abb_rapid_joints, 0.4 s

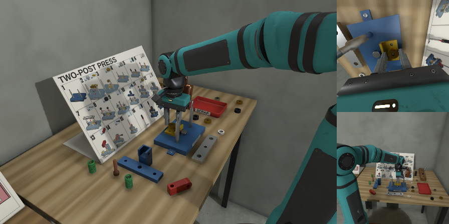R joints 44 -9 122 0 66 59, 403 -330 52, 0 0 -100, 98 -22 0, 33. Camera 245 383 530, 20 -84 -51, -97 -24 1
MoveAbsJ [43.9,-9.0,122.5,0.0,66.3,58.5], vmax, fine, tool0;
g_MoveTo 32.9;

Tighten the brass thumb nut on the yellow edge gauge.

MoveAbsJ [44.0,-8.9,122.5,0.0,66.4,9.4], vmax, fine, tool0;
